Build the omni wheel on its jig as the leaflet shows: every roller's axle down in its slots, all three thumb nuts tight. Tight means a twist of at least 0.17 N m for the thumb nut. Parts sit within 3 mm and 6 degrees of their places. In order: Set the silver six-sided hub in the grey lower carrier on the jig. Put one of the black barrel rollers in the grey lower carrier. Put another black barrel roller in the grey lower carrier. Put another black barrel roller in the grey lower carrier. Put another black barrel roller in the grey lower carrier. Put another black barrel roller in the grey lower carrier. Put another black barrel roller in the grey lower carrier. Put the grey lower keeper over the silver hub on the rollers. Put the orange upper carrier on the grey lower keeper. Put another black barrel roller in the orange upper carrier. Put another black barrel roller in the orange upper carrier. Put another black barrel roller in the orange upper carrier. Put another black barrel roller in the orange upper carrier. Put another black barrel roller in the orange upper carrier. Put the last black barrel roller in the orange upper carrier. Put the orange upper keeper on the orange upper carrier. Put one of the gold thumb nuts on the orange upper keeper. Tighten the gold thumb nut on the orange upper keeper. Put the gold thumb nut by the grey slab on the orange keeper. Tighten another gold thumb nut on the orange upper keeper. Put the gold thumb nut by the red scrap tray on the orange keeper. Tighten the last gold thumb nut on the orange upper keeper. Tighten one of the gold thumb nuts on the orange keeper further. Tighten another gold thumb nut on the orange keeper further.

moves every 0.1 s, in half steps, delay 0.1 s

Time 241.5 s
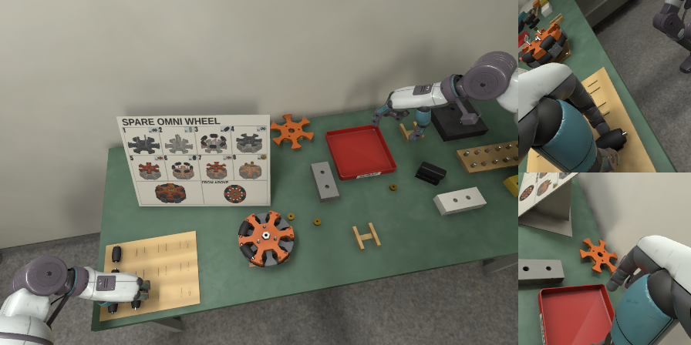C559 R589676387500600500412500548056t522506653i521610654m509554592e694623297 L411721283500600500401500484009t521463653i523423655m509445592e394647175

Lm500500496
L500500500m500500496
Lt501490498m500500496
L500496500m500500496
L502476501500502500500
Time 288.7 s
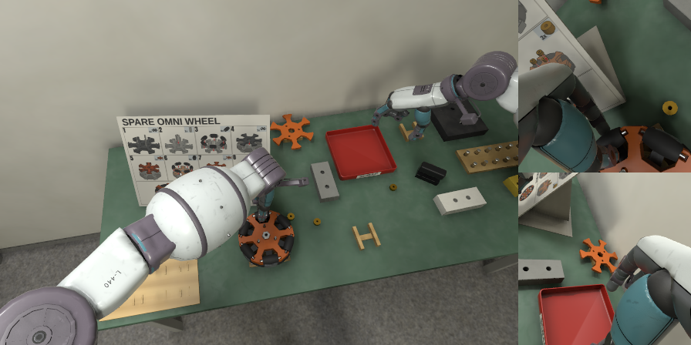C559 R589676387500600500412500548056t522506653i521610654m509554592e694624297 L495709339496591459518460410006t523460653i524422654m509444579e431610253

hold
hold
L500496500
L500490500
L500484500
L500482500t501488497i501510497
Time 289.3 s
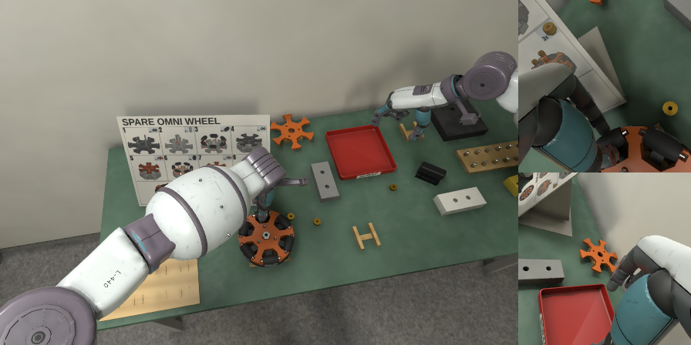C559 R589677387500600500412500548056t522506653i521610654m509554592e694624297 L495708339496591459518460410006t523460653i524422655m509444579e431610253

L500482500
L500484500
L500488500
hold
hold
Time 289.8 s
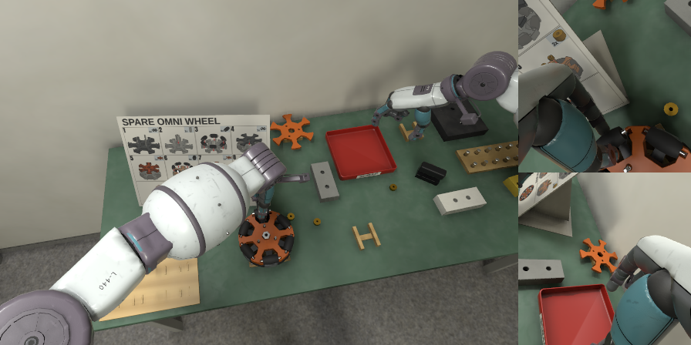C559 R589676387500600500412500548056t522506653i521610654m509554592e694624297 L495704339496591459518460410006t523459653i523422655m509444579e430608252

hold
L500500500500500496500
L497502501502502485500
L494502499503504476500
L490504496503504472500e458532465
L494506499503504476500
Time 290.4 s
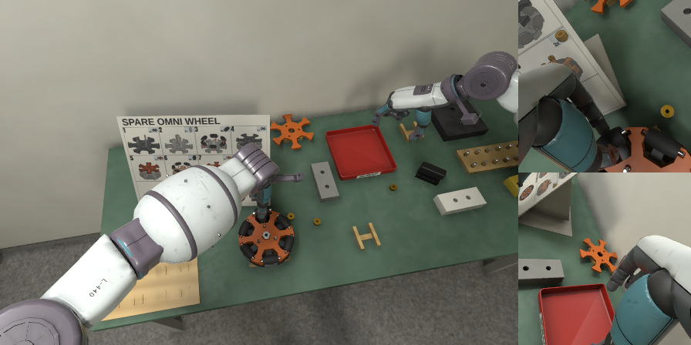C559 R589677387500600500412500548056t522506653i521610654m509554592e694624297 L495704339506592460512460409006t523459653i523422655m509444579e424613247

L497508501
L500510500
L500508500t500489497i502511497
L498508499
L498506499
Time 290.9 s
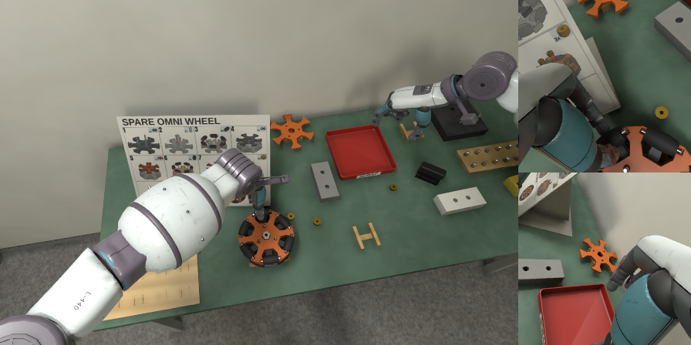C559 R589677387500600500412500548056t522506653i521610654m509554592e694624297 L494706339512591461507460409006t522459653i523422655m509444579e422616245

L497504501
L497504501
L500506500500500507500
L503506499498500515500
L506504501496500521500
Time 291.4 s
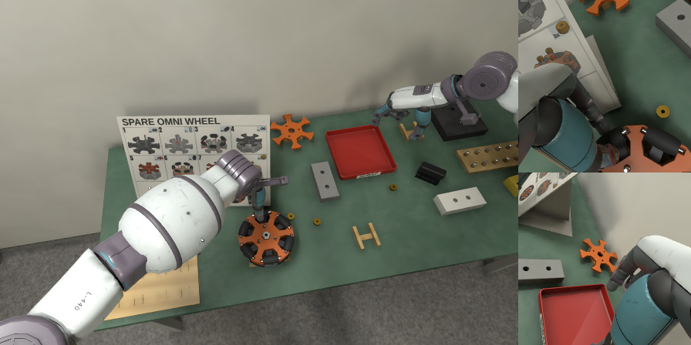C559 R589676387500600500412500548056t522506653i521610654m509554592e694624297 L494707338511592461508460409006t523459653i524422655m509444579e422616246

L508504503496500521500
L506504501497500517500
L502506501
L500506500501502503500e507492504
L500508500
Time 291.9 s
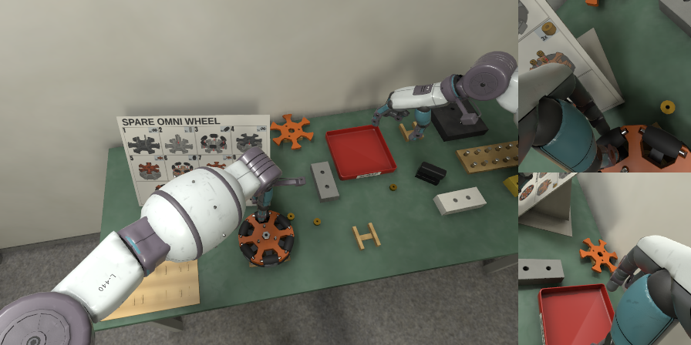C559 R589677387500600500412500548056t522506653i521610654m509554592e694624297 L495708339498591459514459410006t522459653i524422655m509444579e429612252

L500506500
hold
hold
Lt500492498i501508498
L500504500t500497499i500503499
Lt500500499i500499500
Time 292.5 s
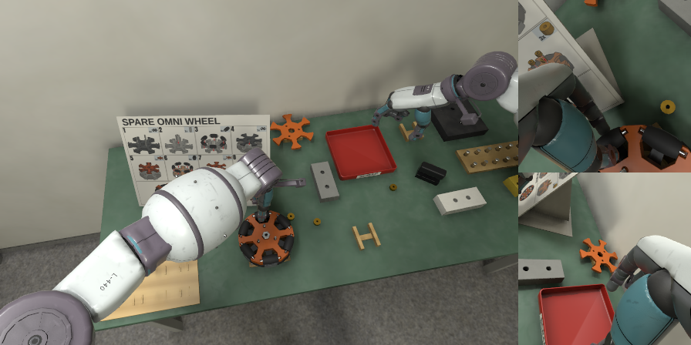C559 R589676387500600500412500548056t522506653i521610654m509554592e694624297 L495709339497591459514460409006t522460653i524422654m509444579e429611252

Lt500501500
Li500499500
Li500499500
L498500499t500501500i500497500
hold
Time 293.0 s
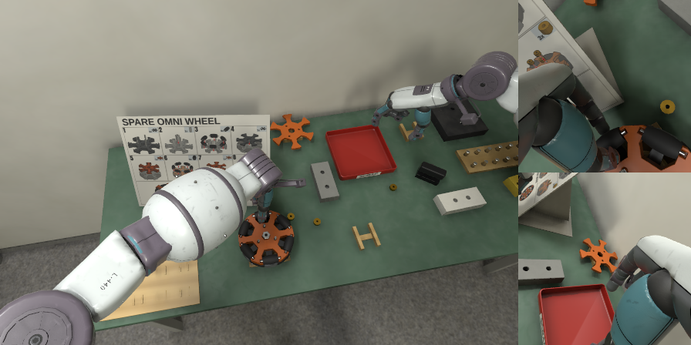C559 R589676387500600500412500548056t522506653i521610654m509554592e694624297 L495709339497591459514460410010t522463654i524420654m509444579e429611252

L500500500
Li500501500
R496500502t500499500i500501500 L502496501
R479506511502494501500 L500476507t500501499
R456512522504488500500 L494454513t500502500m500501503
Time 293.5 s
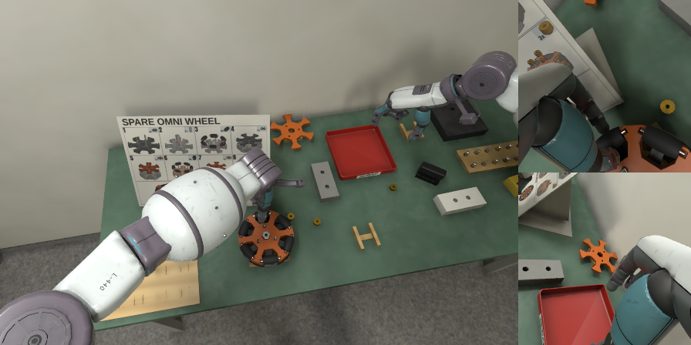C559 R589676387500600500412500548056t522505653i521610654m509554592e694624298 L495708339497591459514460410011t522463653i524419654m509444579e429611252

R430520537507482500500 L469434504506500499500i500499500m500501507e484470469
R409526547509476501500 L439428488512500500500t499502500m500500507
R395530552512472500500e410506566 L405440472514500500500i499499500m500500508
R388530555512470500500e401512565 L382460462513500498500m500500503
R387532557513470498500e393516563 L373474459513500498500m499500503
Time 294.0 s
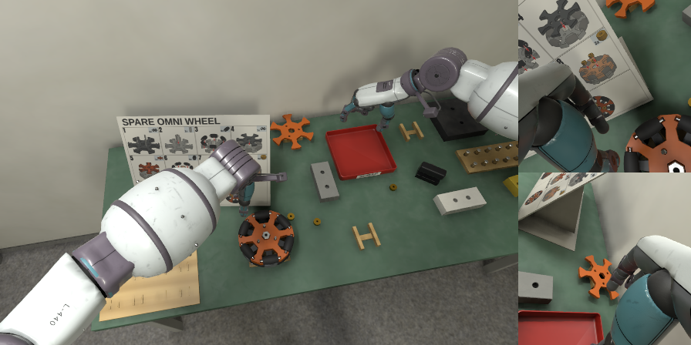C559 R567683399499600507404497528057t522505653i521611654m509554592e677624311 L480692337497594467514467406014t522466653i523418654m509445588e422605240

R389532558514470500500e388522560 L374478460513500498500m499500503
R389534558514470500500e379528555 L377480459513498498500
R391534557513470498500e372534548 L376478461513500498500m500500502e441552390
R394542554514472497500e369538541 L374476460514500500500m500500502e449554393
R402558552514474497500e371546530 L371482458513500498500e460542393
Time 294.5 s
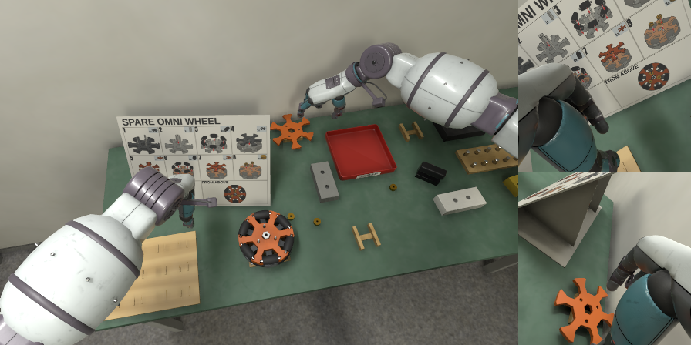C559 R537691415496599517400496500057t522505653i521611654m509554592e645631326 L447686327499598479513479403014t521466653i523418655m508446592e404612211

R426576539511478497500e393552521 L373478459513500498500e471532399
R454588525509484496500e425554510 L374478460513500498500e476532405
R479576515508490498500e460544504 L377478459513500501500e484532412
R491552506e484528499 L379476460513500501500e491530417
R499524502 L385478462513498498500e491526426
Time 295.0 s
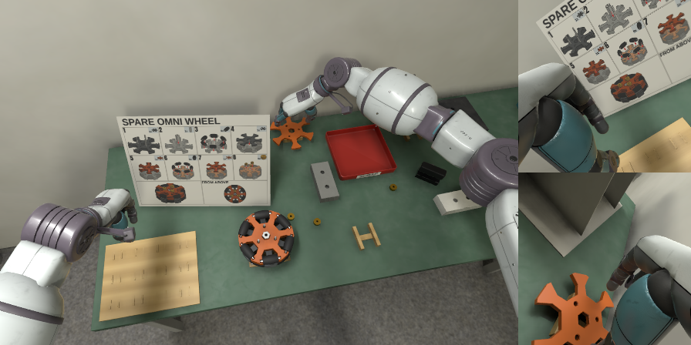C559 R522710422495597523401499483057t522505653i521611654m509554592e620644331 L413681316499600491513491401014t521466653i523418655m508446593e396622184

L396482466512498500500
R500500500 L420488474509500501500
L447492483
L474496493503500499500
hold
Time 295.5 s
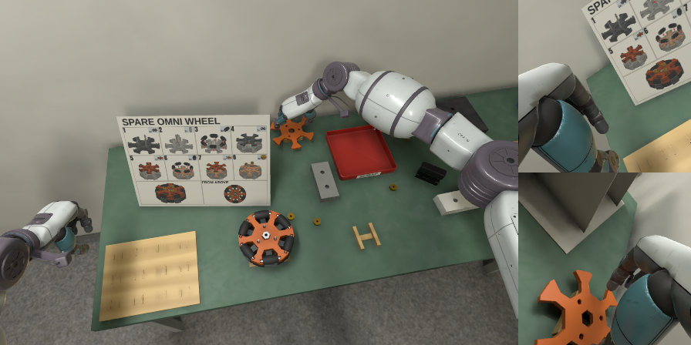C559 R522712422495597524401499483057t522505653i521611654m509554592e620645331 L391677310500600499513499401014t521466653i523418655m508446593e395628170

hold
hold
R497518501501498498500
R497536501
R497544498501498498500
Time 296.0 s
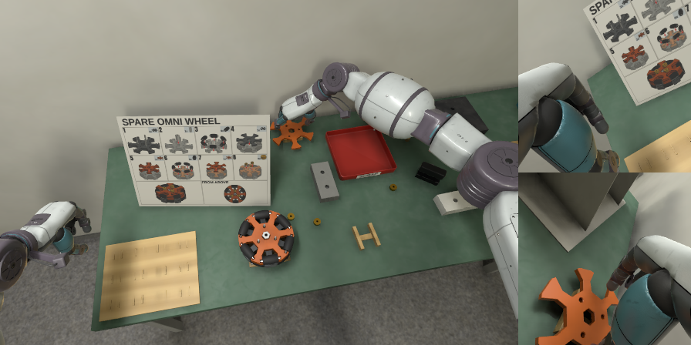C559 R522715422496597524402500482057t522505653i521611654m509554592e619646331 L391677310500600500513500401014t521466653i523418655m508446593e395628170

R498534499 L500500500
R498520499
hold
hold
Rt500502500i500498500
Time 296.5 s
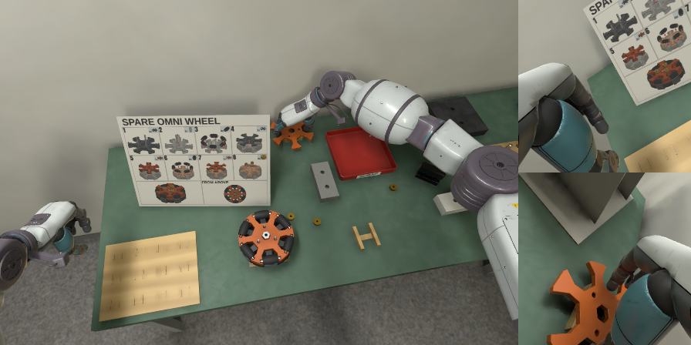C559 R522721422496597525402500482057t522505653i521611654m509554592e618650331 L391677310500600500513500401014t521466653i523418655m508446593e395628170

Rt500505500i500494500
Rt500505500
Rt499505500i500494500
Rt499504500i500495500
Rt500499500i500499500
Rt501505500i501495500m500500499
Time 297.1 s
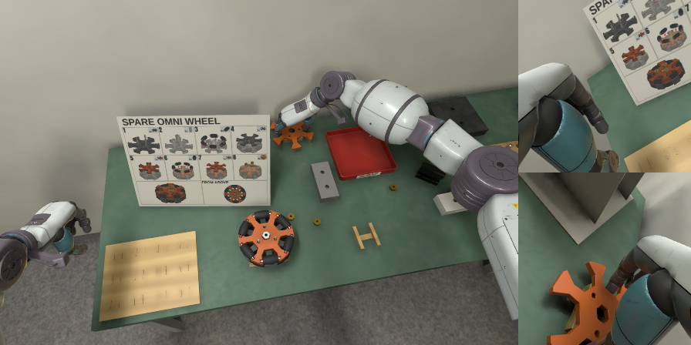C559 R522721422496597525402500482048t521510653i521604654m509554592e618650331 L391677310500600500513500401014t521466653i523418655m508446593e395628170

Rt501512500i501489500m500500496
Rt501517499i502484499
Rm500500496
Rt500517499i501484499m500500496
Rm500500496
Rm500500496
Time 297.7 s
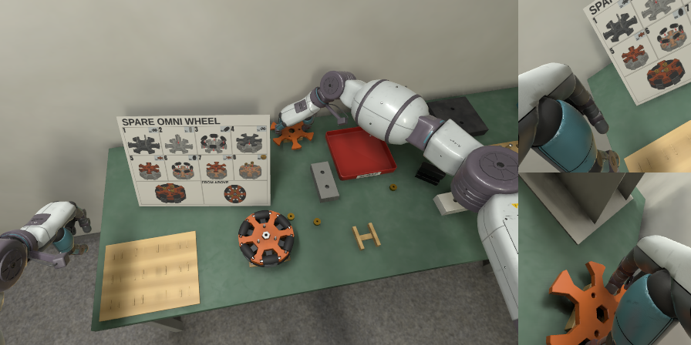C559 R522721422496597525402500482046t522512653i522603655m509554587e618650331 L391677310500600500513500401014t521466653i523418655m508446593e395628170

hold
Rt501516499m500500496
hold
hold
R504480490m500501498
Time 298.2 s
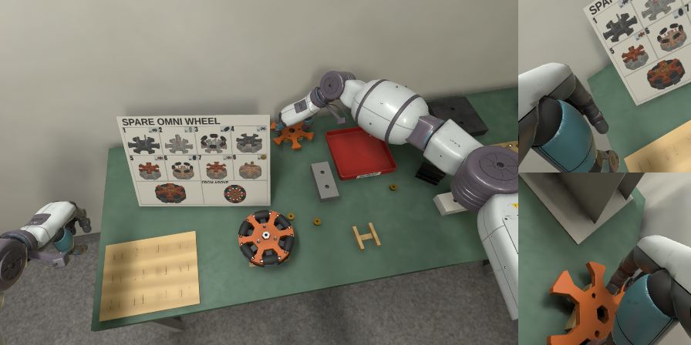C559 R522721422496597525402500482046t521512653i521603654m509555581e618650331 L391677310500600500513500401014t521466653i523418655m508446593e395628170

R506460478e537464497
R520446453500506500500
R535444428498510499500
R547442409497514501500e621440476
R549442398499516502500e622434467
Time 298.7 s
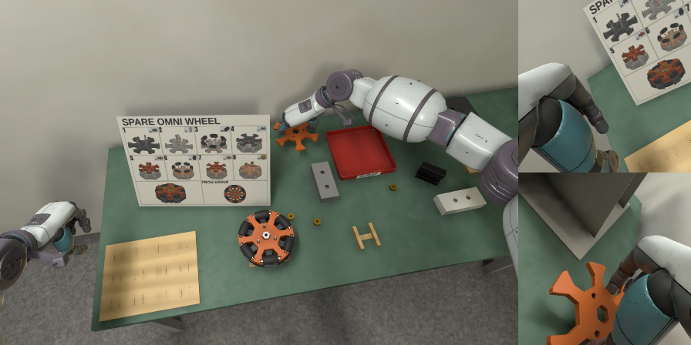C559 R526711413498597525401501486047t521512653i521603654m509556579e632641330 L391677310500600500513500401014t521466653i523418655m508446593e395628170

R543448388497516501500e610434462 Le500500500
R535454383496516502500e594440459 Le500498500
R523462380496516502500e579442460
R511470375497518501500e560448464
R500484371496518500500e542452470
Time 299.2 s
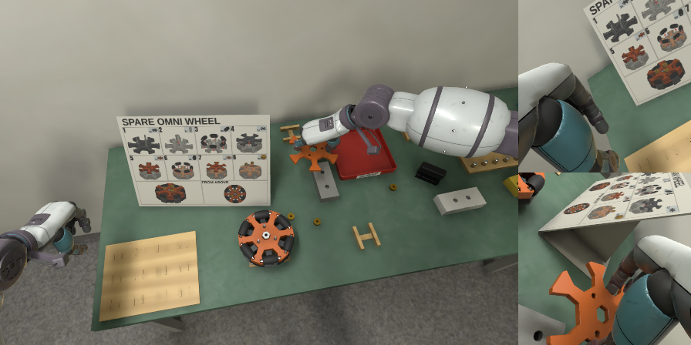C559 R536698384500597525400500502047t521512653i521603654m509556579e660624320 L391677310500600500513500401014t521466653i523418655m508446593e395628170

R490490372496518500500e529456476
R475496374497516501500e503460488
R461498377498516499500e484468499
R441500386498516499500e456478515
R425502397497516501500e435482525
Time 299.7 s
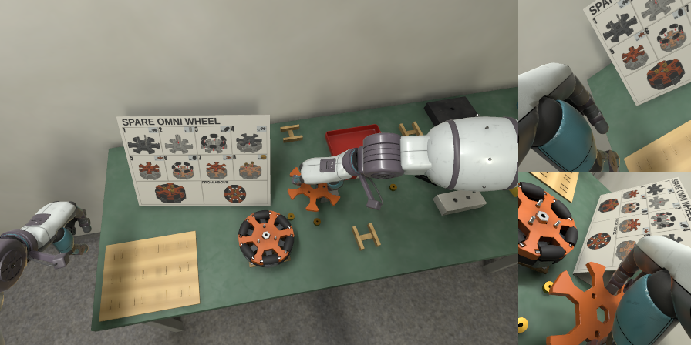C559 R532696351504597524402500518047t521512653i521603654m509556579e665613315 L391677310500600500513500401014t521466653i523418655m508446593e395628170

R408502410497516501500e406482534
R398502422498514499500e388484536
R400506433500512500500e386492533
R411510442500508500500e393498525
R435514457499504502500e420502516
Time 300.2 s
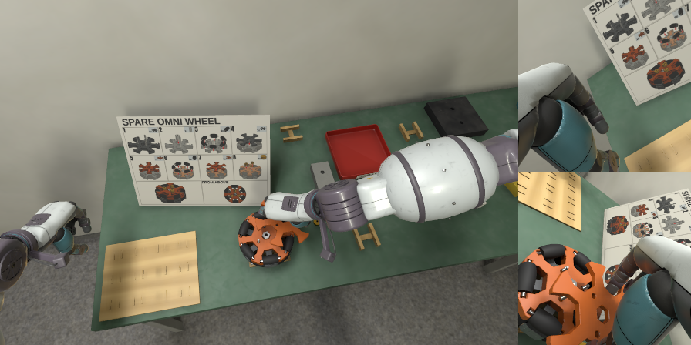C559 R509697328508597523405500532047t521512653i521603654m509556579e639609323 L391677310500600500513500401014t521466653i523418655m508446593e395628170

R460518473499502502500
R483512489
R495502497
hold
hold
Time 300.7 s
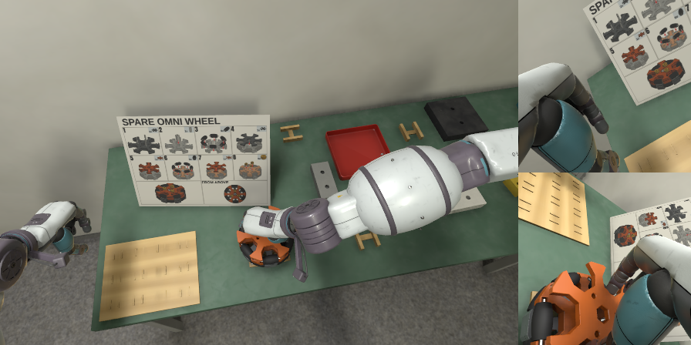C559 R499700321508597522406500534047t521512653i521603654m509556579e627610326 L391677310500600500513500401014t521466653i523418655m508446593e395628170

R500500500
R501506503
R501510503
R501510503499502497500
R501510503
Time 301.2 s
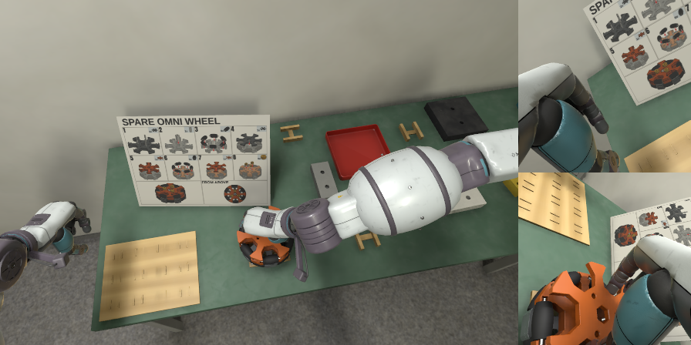C559 R499701322508597522406500534047t521512653i521603654m509556579e626611326 L391677310500600500513500401014t521466653i523418655m508446593e395628170

R499510502
R500512500
R500512500
R500512500
hold
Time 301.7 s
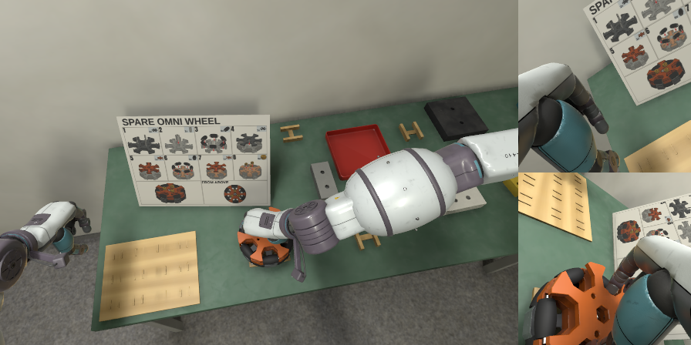C559 R499704322509597522406501535047t521512653i521603654m509556579e626612327 L391677310500600500513500401014t521466653i523418655m508446593e395628170

hold
hold
R500502500
R501506498
R501508498500498500500
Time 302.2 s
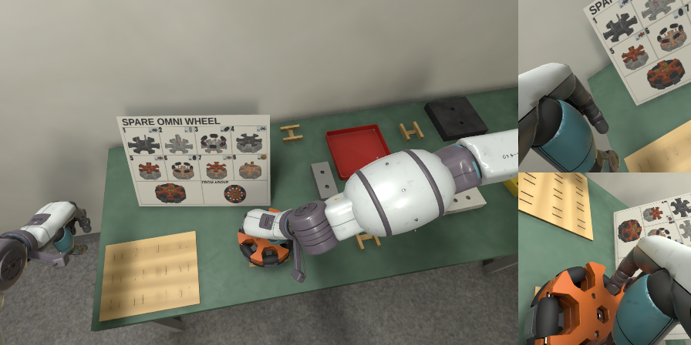C559 R499705322509597522406501535047t521512653i521603654m509556579e626613327 L391677310500600500513500401014t521466653i523418655m508446593e395628170

R500508500
R500508500
R500508500
R500506500
hold
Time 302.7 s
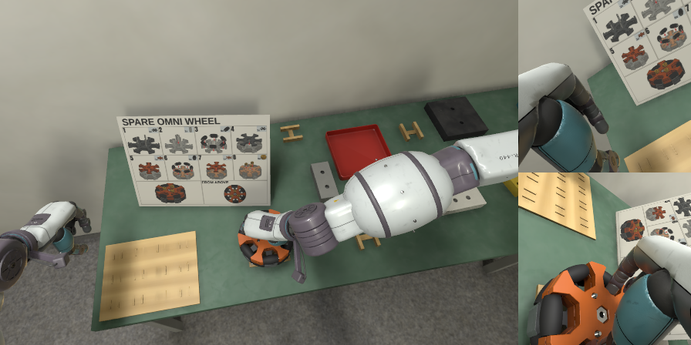C559 R499707322509597522406501534047t521512653i521603654m509556579e625615327 L391677310500600500513500401014t521466653i523418655m508446593e395628170

hold
hold
Rt501512499i502488499
R500498500t500504500i500496500
Rt500499500i500501500
hold
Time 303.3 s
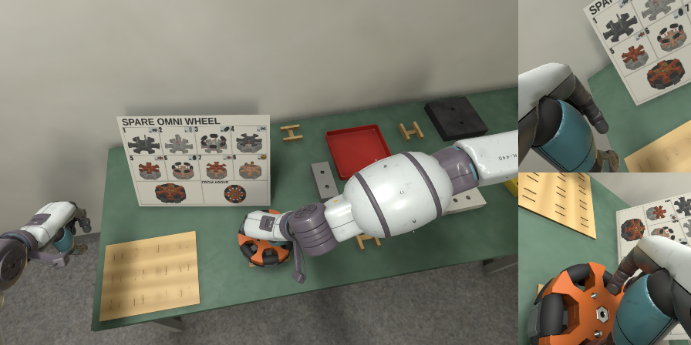C559 R499707322509597522406501534048t521511653i521603654m509556579e625615327 L391677310500600500513500401014t521466653i523418655m508446593e395628170

R500498500t500499500i500501500
R500496500t500499500
R500494500t500497500i500503500e495490497
R500494500t500496500i500503500
hold
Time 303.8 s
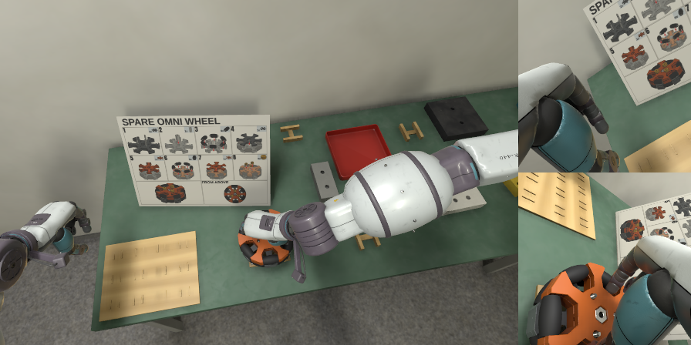C559 R499706322509597522406501534051t522509653i521606654m509556579e625614327 L391677310500600500513500401014t521466653i523418655m508446593e395628170

Rt500499500m500499503
hold
R500500500t500499500
hold
hold
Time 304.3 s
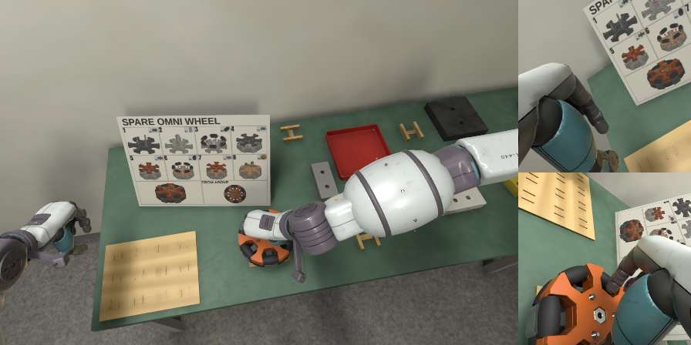C559 R499706322509597522406501534052t521508653i521607654m509555582e625613327 L391677310500600500513500401014t521466653i523418655m508446593e395628170

hold
R502482501
R505462503499502502500t500501500i501498500m500500511
R519450519497510505500t500505500i501494500
R538452538492520509500t500509500i500491500e561484486
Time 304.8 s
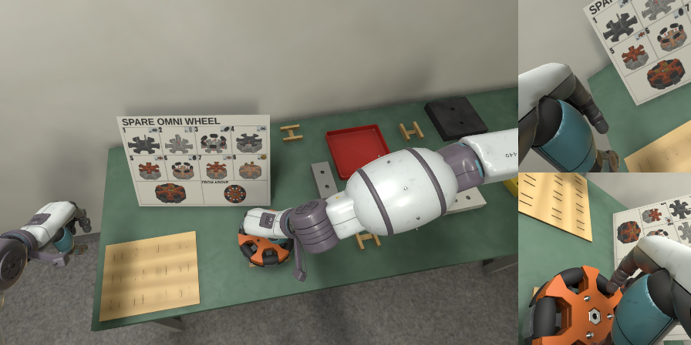C559 R499702322508597522406500534053t521508653i521607654m509554585e627611326 L391677310500600500513500401014t521466653i523418655m508446593e395628170

R560470558484530514500t500511500i500490500e585506484
R573492571481536516500t500511500i500490500e597528485
R572530570480536513500t500510500i501490500e582546489
R560558558484530511500t500509500i501489500e558554494
R536576537490520505500t500509500i501495500e532550501
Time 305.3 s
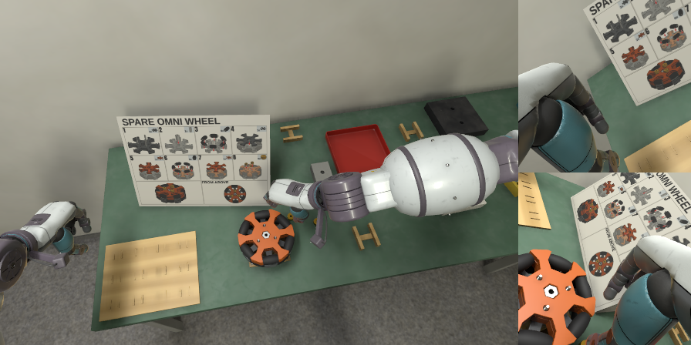C559 R514697336501600507419496558030t521522653i522592655m509554592e647615323 L391677310500600500513500401014t521466653i523418655m508446593e395628170

R516572519496510502500t500503500i501496500e513544506
R506558509500504500500t500503500i500498500e503534507
R504540505500502500500e500522504
R503520502t501507499i501493499m500500498
R500506500t500501500i500501500m500500501
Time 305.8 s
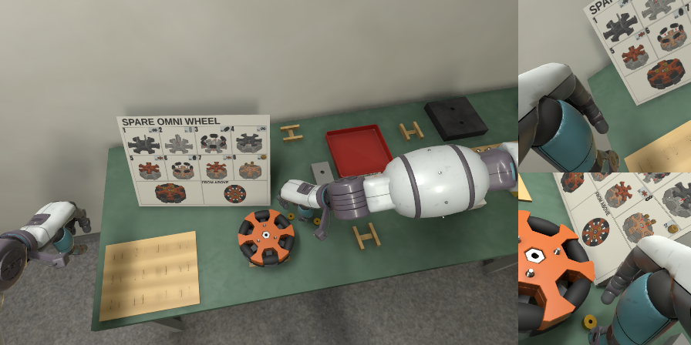C559 R519714341498600502425498566019t521530653i523585655m509554592e651626324 L391677310500600500513500401014t521466653i523418655m508446593e395628170

Ri500501500m500500501
Rt499498500
hold
hold
R497518505
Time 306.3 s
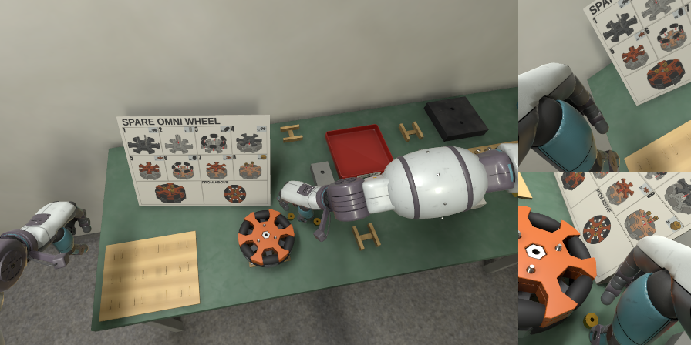C559 R519715341498600502425497566017t521531653i523584654m509554593e651626324 L391677310500600500513500401014t521466653i523418655m508446593e395628170

R495538509499502502500t500502500
R496548507t500505500i500497500
R497540505e490520505
R500524500t500504500i500497500
Rt500504500i500497500
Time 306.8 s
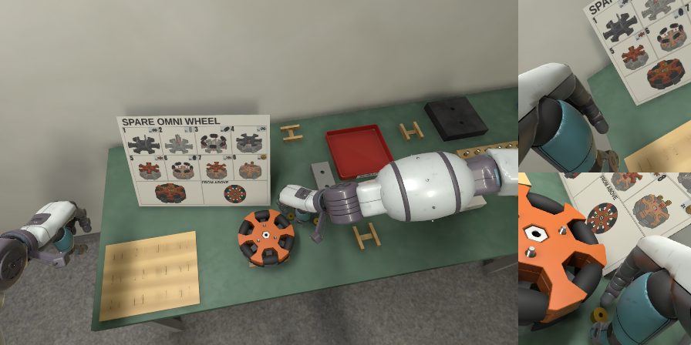C559 R518724343498600502426497567011t521536653i523581654m509554593e649631325 L391677310500600500513500401014t521466653i523418655m508446593e395628170

Ri500497500
Rt500504500i500497500
Rt500504500i500496500
Rt500501500i500499500
Rt501503499i501497499m500500498
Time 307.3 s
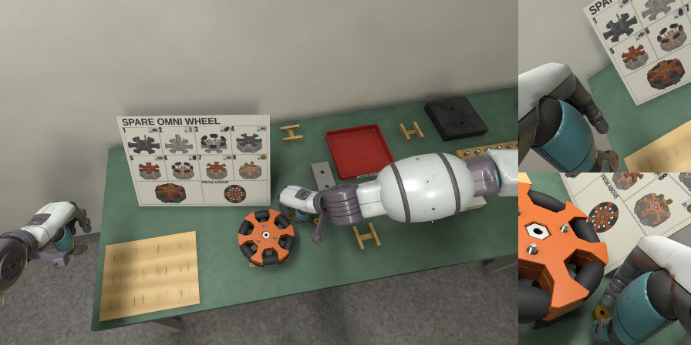C559 R519724343498600502426497567006t521540653i523578655m509554593e649632325 L391677310500600500513500401014t521466653i523418655m508446593e395628170

Rt501507498i501493498m500499496
Rt501508498i501492498
Rt501509498i501492498m500500496
R500496500m500500496
R500476500i501492498m500500496
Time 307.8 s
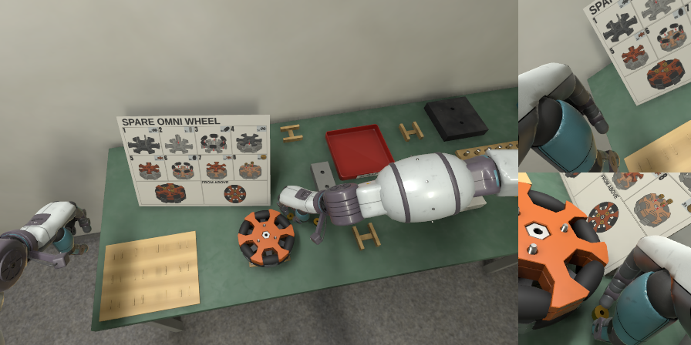C559 R519724343498600502426497567005t521541653i524577654m509554588e649632325 L391677310500600500513500401014t521466653i523418655m508446593e395628170

R500448500m500500496
R500416500e509450489
R498396496500498500500m500500496e508438486
R484390483500492500500e501432487
R467402466499486497500m500501497
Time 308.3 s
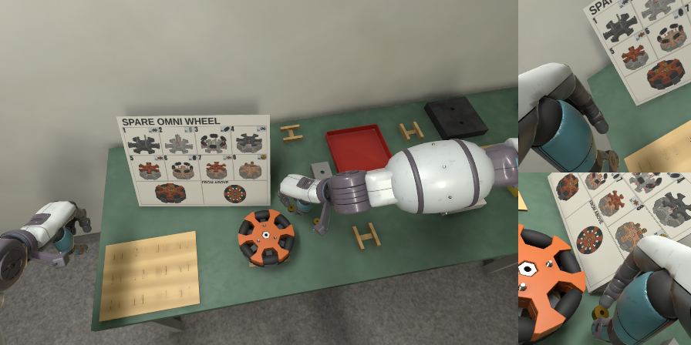C559 R518705342497600502425497566005t521541653i524577654m509554582e652623323 L391677310500600500513500401014t521466653i523418655m508446593e395628170

R441440440499474497500
R420480420500464500500e432482514
R415508417500462500500e427492519
R424512425500466500500e428500517
R446518443498476499500e447508514
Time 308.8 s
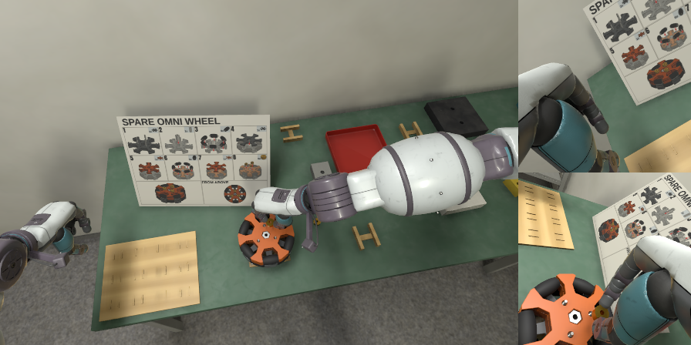C559 R500695325498600502410497543005t521541653i524577654m509555580e639613325 L391677310500600500513500401014t521466653i523418655m508446593e395628170

R466520465499484502500e466510509
R484514483499492502500
hold
hold
R500502500
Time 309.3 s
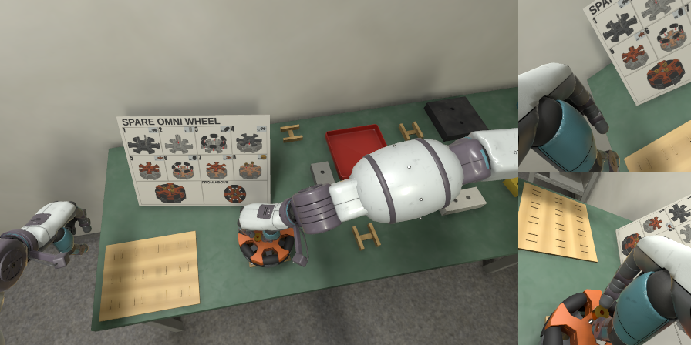C559 R494698318498600501406498534005t521541653i524577654m509555580e631614327 L391677310500600500513500401014t521466653i523418655m508446593e395628170

R500502500
R500506500
R502508501
R502512501499500502500
R502512501
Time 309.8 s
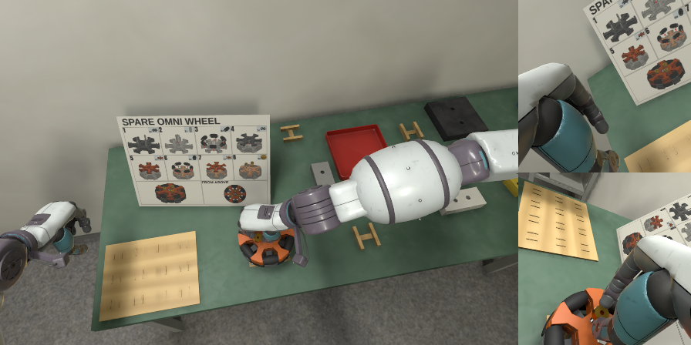C559 R494700318498600501406498534005t521541653i524577654m509555580e631615327 L391677310500600500513500401014t521466653i523418655m508446593e395628170

R502512501
R500510500
R500510500
R500508500
R500506500
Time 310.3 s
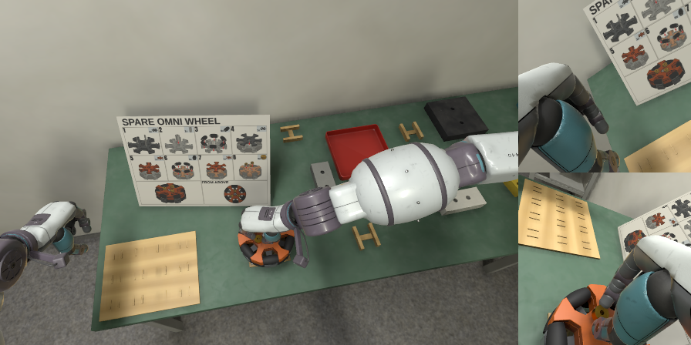C559 R495702318497600501406497534005t521541653i524577654m509555580e631618327 L391677310500600500513500401014t521466653i523418655m508446593e395628170

R500500500
hold
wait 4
Rt501506499i501495499m500500501
Rt500497500i500503500m500500502
Rt499495500i501505500m500500503
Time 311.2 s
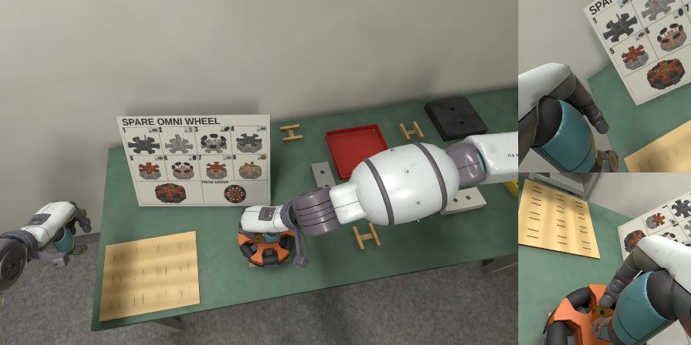C559 R495702318497600501406497534006t521540653i524578655m509555581e631618327 L391677310500600500513500401014t521466653i523418655m508446593e395628170

Rt494497500i505503500m500500504
Rt489502500i511498500
Rt486507500i514493500m500500503
Rt489508500i511492500
Rt496508499i504493499m500500502
